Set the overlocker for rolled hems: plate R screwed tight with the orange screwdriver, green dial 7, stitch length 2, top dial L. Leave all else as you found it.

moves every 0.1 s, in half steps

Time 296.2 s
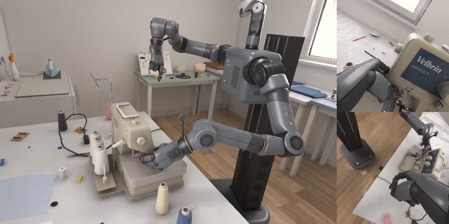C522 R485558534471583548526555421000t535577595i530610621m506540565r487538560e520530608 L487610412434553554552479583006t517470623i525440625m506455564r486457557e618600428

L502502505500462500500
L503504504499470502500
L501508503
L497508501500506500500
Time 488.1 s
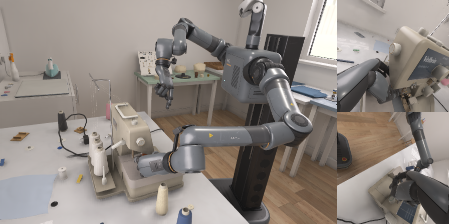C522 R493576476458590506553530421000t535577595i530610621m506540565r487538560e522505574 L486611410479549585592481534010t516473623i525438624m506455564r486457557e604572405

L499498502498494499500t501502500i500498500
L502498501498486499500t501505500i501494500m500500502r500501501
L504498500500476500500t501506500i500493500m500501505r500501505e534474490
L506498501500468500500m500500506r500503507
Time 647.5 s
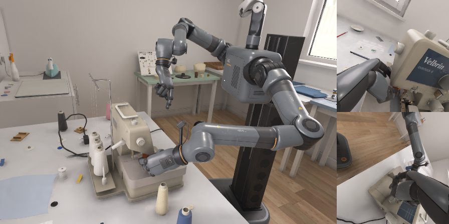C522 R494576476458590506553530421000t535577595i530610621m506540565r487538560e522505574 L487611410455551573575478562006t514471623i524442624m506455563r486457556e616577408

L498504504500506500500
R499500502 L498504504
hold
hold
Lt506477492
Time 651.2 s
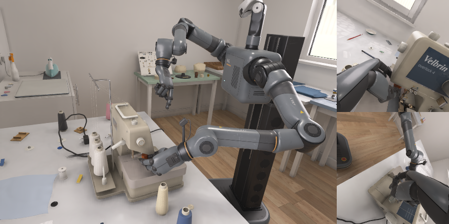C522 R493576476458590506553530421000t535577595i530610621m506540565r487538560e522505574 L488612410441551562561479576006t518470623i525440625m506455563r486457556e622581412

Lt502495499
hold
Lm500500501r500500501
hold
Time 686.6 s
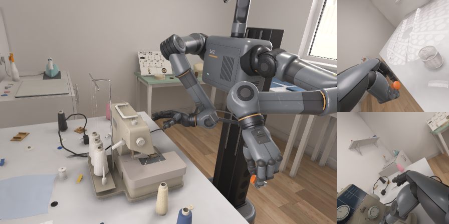C522 R497603471413523457456503590096t517487622i529606624m506607624r487540567e506524495 L563589362520598499480505598009t514474624i524443624m506454563r486457556e639541402

hold
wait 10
R487506472t500507502i500499501m500498500e496514503 Le500500500
R473512445t500514502i499493501m500493500e489528508
R456512443t500518501i499489501m500488500e482528514
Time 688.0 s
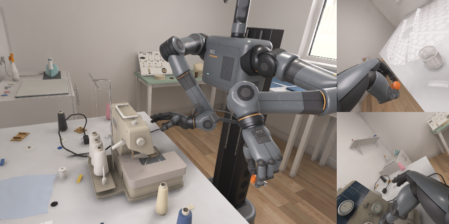C522 R494604465413523457457503590094t517493623i529603624m506605624r487540567e505527496 L563589362520598499480505598009t514474624i524443624m506454563r486457556e639541402

R448510457i499486500m500488500e475528519 L498500499
R462506477t500511500i499488500m500488500e478516518
Rt500508500i499488500m500488500e489508510
Rt500510500i499487500m500488500
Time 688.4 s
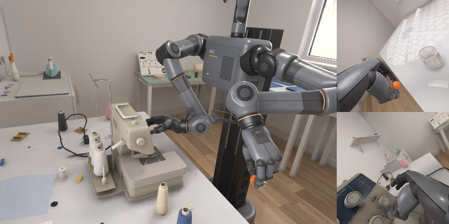C522 R487605459413523457457503590061t517510624i527586625m506589624r487540567e501531499 L563589362520598499480505598009t514474624i524443624m506454563r486457556e639541402

Ri499494500m500488500
Ri500495500m500495500
Ri500497500m500495500
Rt500502500m500499500
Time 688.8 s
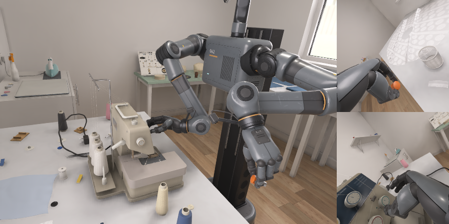C522 R487605459413523457457503590044t517517623i526577625m506578625r487540567e501532499 L563589362520598499480505598009t514474624i524443624m506454563r486457556e639541402

R500500500t499500500m500498500
R498500499t500503500i500498500m500498500
R491502496t499500500i500499500m500499500 Lt504488497
R482504491i500501500e492508507
R471508486t500499500i500501500
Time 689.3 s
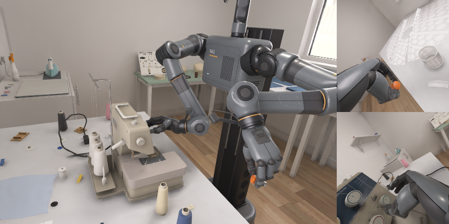C522 R485606458413523457457503590042t517518623i526576625m506576625r487540567e501532500 L563589362520598499480505598009t515474624i524443624m506454563r486457556e639541402

R464510483
R468508484
R477506489
R489504495
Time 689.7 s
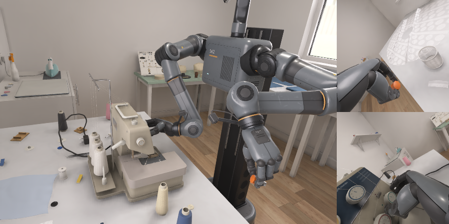C522 R478608455413523457457503590042t517517623i526576625m506576625r487540567e500533500 L563589362520598499480505598009t515474624i524443624m506454563r486457556e639541402

hold
hold
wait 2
Rt500505500i500495500m500495500
hold
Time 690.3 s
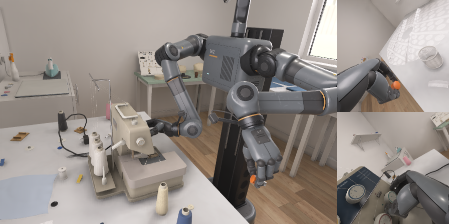C522 R478608455413523457457503590037t517520623i526574625m506574625r487540567e500534500 L563589362520598499480505598009t515474624i524443624m506454563r486457556e639541402

Ri500495500m500495500
Rt500504500i500495500m500495500
Ri500495500m500495500
Rt500499500i500495500m500495500
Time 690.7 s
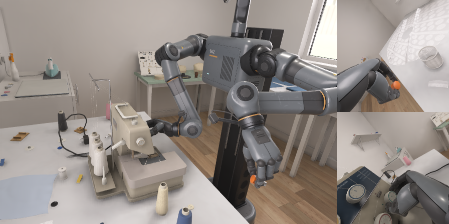C522 R478608455413523457457503590029t517522624i525568625m506567625r487540567e500534500 L563589362520598499480505598009t515474624i524443624m506454563r486457556e639541402

Rt500499500i500499500m500499500
Rt501510498i500496499m500496498r500500499
Rt502521495i499492498m500492497r500500497
Rt502527492i499488496m500489495
Ri499488496r500500497
Rt503525492i499486496m500488495r500500497
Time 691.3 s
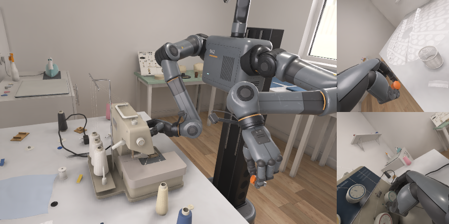C522 R478608455413523457457503590025t517525623i525567624m506567624r487540564e500534500 L563589362520598500480505598009t515474624i524443624m506454563r486457556e639541402

Rm500488496r500500497
Rr500500497
Rr500500497
hold
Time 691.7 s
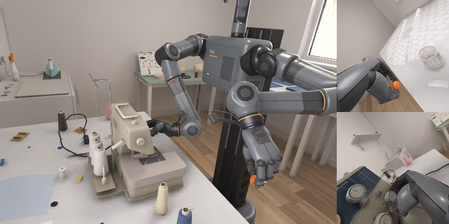C522 R478608455413523457457503590025t517525623i525567625m506566624r487540560e500534500 L563589362520598500480505598009t515474624i524443624m506454563r486457556e639541402

R501500503491502496500r500501498
R501500503478506490500
R501500503460512481500
R501502503443516470500r500501499
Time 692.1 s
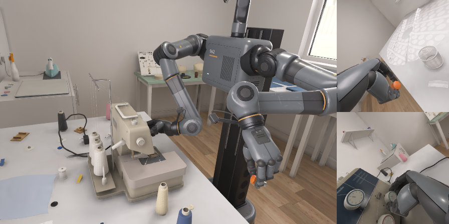C522 R478607455412522457461520590025t514525623i525567624m506567624r487541558e497533503 L563589362520598500480505598009t515474624i524443624m506454563r486457556e639541402

R501502503432518465500
R501502503428518465500t508526492r500501499
R501502503428518465500
R501502503428520465500
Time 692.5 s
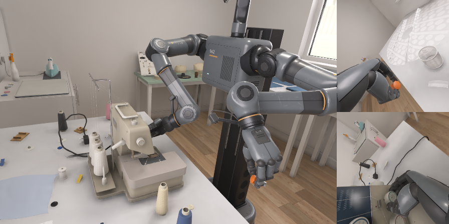C522 R478608455413523457483569571025t513525623i525566624m506566624r487542557e486530514 L563589362520598500480505598009t515474624i524443624m506454563r486457556e639541402

R501502503426520464500
R501502503428518465500
R501504503429518463500
R502504501429518463500t510527492r500501500
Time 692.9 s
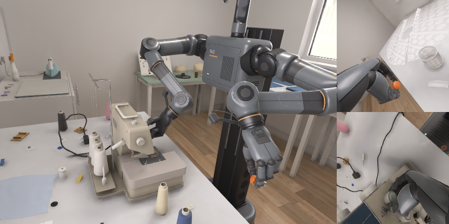C522 R478608455412523457512596527025t513525623i525566624m506566624r486542557e477532530 L563589362520598500480505598009t515474624i524443624m506454563r486457556e639541402

R504504502428518465500 Lt502488498
R503504504426520464500
R503504504426518464500
R504504502428518465500 L502498501
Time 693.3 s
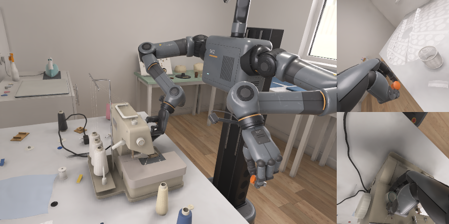C522 R478608455412523457536589473025t514524623i525566624m506565624r486543557e474540550 L563589362520598500480504598009t515474624i524443624m506454563r486457556e639541402

R504504502429518463500
R504504502429518463500 L500500500
R503504504435516469500t510528492i499488497e531568577
R504504502450512476500
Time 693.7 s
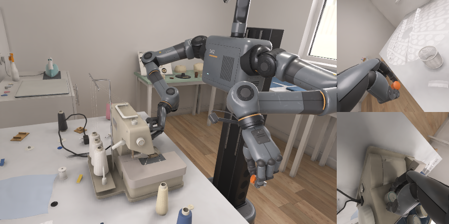C522 R478608455413523457548554431025t515524623i525566624m506566624r486543557e478554568 L563589362520598500480505598009t515474624i524443624m506454563r486457556e639541402

R504504502468508484500
R504502500484504492500
R503502499
hold
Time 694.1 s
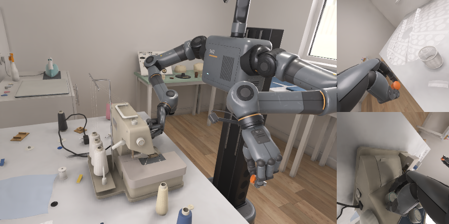C522 R478608455413523457549541423025t516524624i525565625m506566625r486543557e481558573 L563589362520598499480505598009t515474624i524443624m506454563r486457556e639541402

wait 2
Rt502513496i499495498m500494497
Rt499500500i500499500m500500499
Rt499499500i500501500m500501500
Rt500499500i500502500m500502500
Rt500499500i500502500m500503500
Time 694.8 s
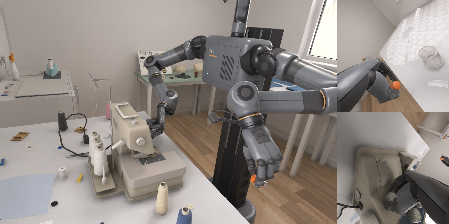C522 R478608455413524457549540422027t519523624i525567625m506567625r486543557e481559573 L563589362520598499480505598009t515474624i524443624m506454563r486457556e639541402

Rt500498500i500503500m500504500
Rt499493500i501509500m500511500r500498504
Rm500513500r500497506
Rt498496500m500514500r500498507
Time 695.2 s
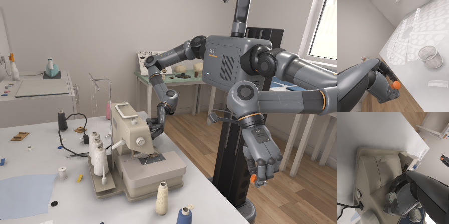C522 R478608456413524457549539422038t518518624i526574625m506570624r487541560e481559573 L563589362520598499480505598009t515474624i524443624m506454563r486457556e639541402

Rm500514500r500499505
Rm500512500r500500504 L501502498
hold
Rt500501500m500510502 Lt504488497
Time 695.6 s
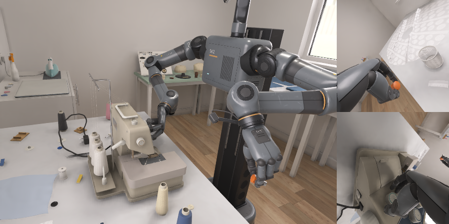C522 R478608456413524457549539422043t517516624i526576625m506576623r487540566e481559573 L563589362520598499480505598009t515474624i524443624m506454563r486457556e639541402

Rr500500501
R508496497
R524492505m500509502
R536490513
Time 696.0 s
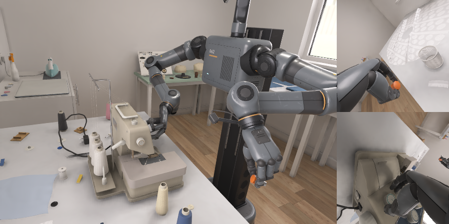C522 R482607456413524457549539422046t517517624i526576625m506583625r487540567e481559574 L563589362520598499480505598009t515475624i524443624m506454563r486457556e640541402

R542488518m500502501
R532490517m500494500 L499498502
R513496511m500492500
Rm500494499
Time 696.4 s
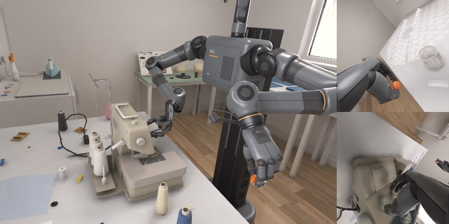C522 R487606459413524457549539422043t517517624i526576625m506578625r487540567e482560575 L563589362520598499480505598009t515475624i524443624m506454563r486457556e639541402

L498500499
hold
hold
hold
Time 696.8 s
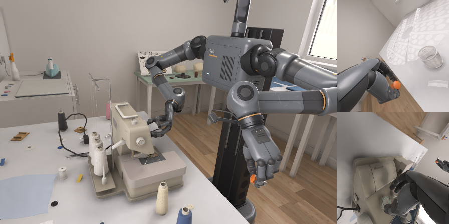C522 R487606459413524457549539422043t517517624i526576625m506577624r487540567e482560575 L563589362520598499480505598009t515475624i524443624m506454563r486457556e639541402

R491500496
R480502490
R468506484
R462506482e492490489
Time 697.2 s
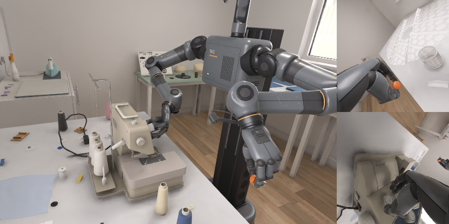C522 R483607458413524457549539422043t517517624i526576625m506577624r487540567e482560575 L563589362520598499480505598009t515475624i524443624m506454563r486457556e639541402

R466504483e492490489 L502500501
R475504488e495494493 L503500499
hold
R489498495
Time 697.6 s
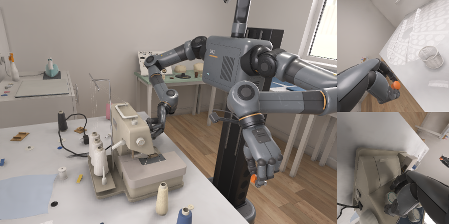C522 R478607456413524456550539423041t517517624i526576625m506574624r487540567e481558573 L564589362520598499480505598009t515475624i524443624m506454563r486457556e639541402

hold
R491500496499502502500m500503502
Rm500504502
Rm500505502
hold
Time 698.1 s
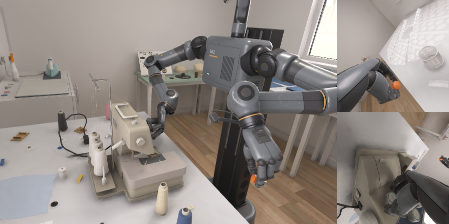C522 R478608455413523456550539423041t517517624i526576625m506574624r487540567e481558574 L564589362520598499480505598009t515475624i524443624m506454563r486457556e639541402

Rm500505502
Rt500504499i500497500m500500501
Rt500506500i500495500m500496501
Rt500506500i500495500m500495500
Rt500504500i499495500m500495500
R488498497t500500499i499495500m500495500
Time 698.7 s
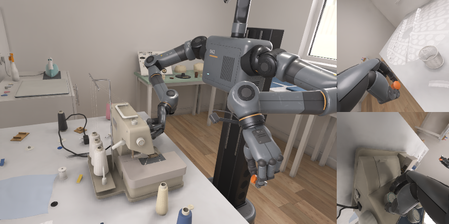C522 R479608455414524456550539423032t517522624i526570625m506571625r487540567e481558573 L564589362520598499480505598009t515475624i524443624m506454563r486457556e640541402

Ri499495500m500495500 L496500500
Ri499494500m500495500
Rt500504499i500498499m500499499 Lt502488498
Rt501514498i500494498m500495498r500500498
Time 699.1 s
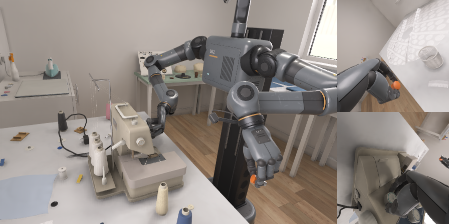C522 R478608455413524456550539423028t517521623i525566625m506566624r487540567e481558573 L563589362520598499480505598009t515475624i524443624m506454563r486457556e639541402

Rt502524494i499490496m500491496r500500497
Rt502525493i499488496m500489496
Rt502525493i499487496m500488496r500500497
Rr500500497
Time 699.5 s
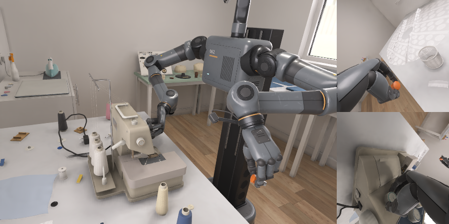C522 R478608455413523456550539423025t517524623i525566624m506567624r487540564e481558573 L563589362520598499480505598009t515475624i524443624m506454563r486457556e639541402

Rr500500497
Rr500500497
hold
Rm500487495r500501497
R493498497493504497500
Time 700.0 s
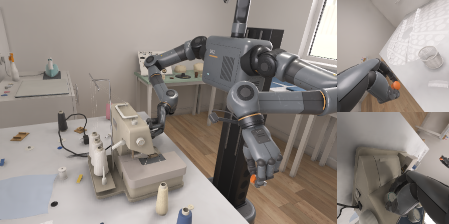C522 R478608455413523456550539423025t517525623i525566624m506567624r487541559e481558573 L563589362520598499480505598009t515475624i524443624m506454563r486457556e639541402

R493498497484506492500 L501500498
R493498497473510487500m500488496r500501499
R493498497467512486500 L500502500
R492496494469510487500
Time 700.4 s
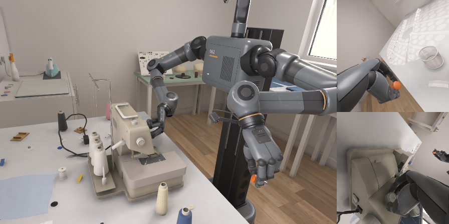C522 R478608455413524456549525417025t514524623i525565624m506567624r487542557e485565578 L564589362520598499480505598009t515475624i524443624m506454563r486457556e639541402

R492496494476508490500t508525493r500501499
R493496497487506494500
R493496497495506497500
hold
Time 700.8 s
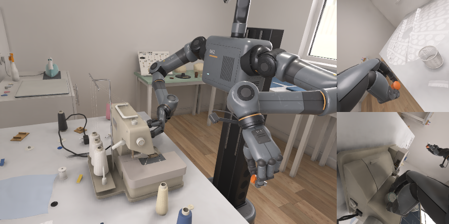C522 R478608455413524456547511413025t514524623i525565624m506567624r486543556e488568579 L564589362520598499480505598009t515475624i524443624m506454563r486457556e639541402

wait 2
Rt504513497i499494499m500493498 L498500499
Rt499500500i500499500m500499500
Rt500499500i500501500m500501500 L498500499
Rt500499500i500502500m500502500
Rt500499500i500502500m500503500
Rt500498500i500502500m500504500
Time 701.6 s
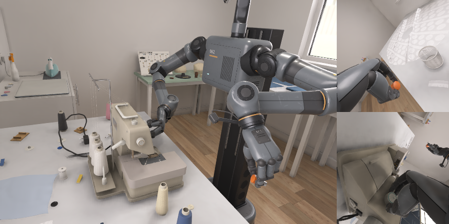C522 R478608455413524456547510412029t514522623i525568625m506567624r486543556e488569579 L563589362520598499480505598009t515475624i524443624m506454563r486457556e639541402

Rt501493500i501509500m500510500r500499504
Rt502495500i501510500m500512501r500497506
R493498497t502497500i501507500m500513501r500497507
Ri500502500m500513501r500499505
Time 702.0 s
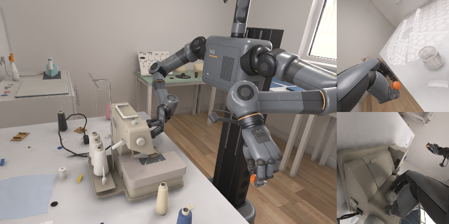C522 R478608456413523457547510412041t516517623i526577625m506571623r487540562e488569580 L563589363520598499480505598009t515475624i524443624m506454563r486457556e639541402

Rm500513501r500500504
Ri500499500m500513502
Rt501501500m500514502r500500502
Rm500514502
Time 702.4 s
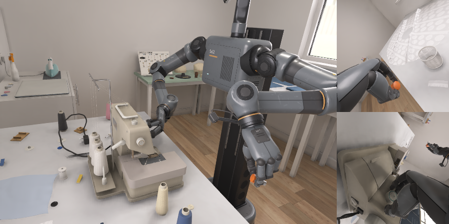C522 R477607456413523457547510412041t516517623i526576625m506573623r487540566e489568580 L563589363520598499480505598009t515475624i524443624m506454563r486457556e639541402

R507496495m500515502
R523492502m500515502e500498500
R536492513m500511502e502498505
R541490520m500506501
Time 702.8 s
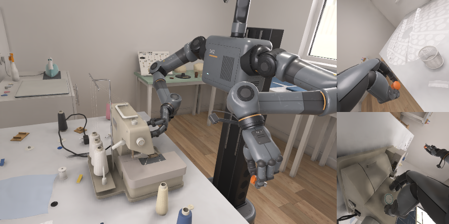C522 R483606457413523457546510412048t517517623i526576625m506588626r487540567e489568580 L563589362520598500480505598009t515475624i524443624m506454563r486457556e639541402

R533490518m500493500
Rm500489499
R503500504 L497500501
Rm500495499
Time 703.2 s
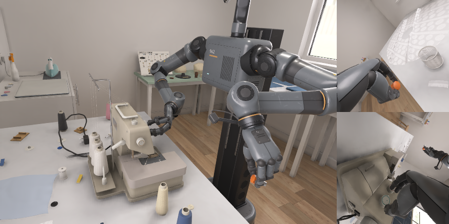C522 R486605459413523457546510412043t517517623i526576625m506578625r487540567e489569582 L563589362520598499480505598009t515475624i524443624m506454563r486457556e639541402

hold
hold
L502498501
hold
hold
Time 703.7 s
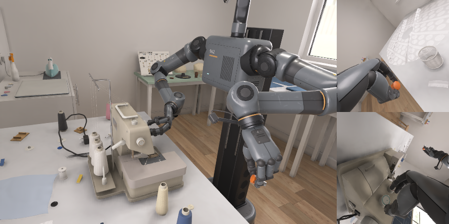C522 R486605459413523457546510412042t517517623i526576625m506576624r487540567e490569582 L563589362520598499480505598009t515475624i524443624m506454563r486457556e639541402

R500498518504492515500 Lt504488497
R499494539508484530500
R495492556511476545500
R491490560513470555500
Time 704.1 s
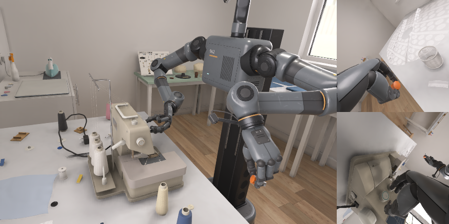C522 R486603466414508449551525418042t517517623i526576625m506576624r487540567e489563589 L563589362520598500480505598009t516475624i524443624m506454563r486457556e639541402

R486490557516468559500
R478488549516470559500e492430540 L503500499
R472488544516470559500e491428529
R469488541516468559500
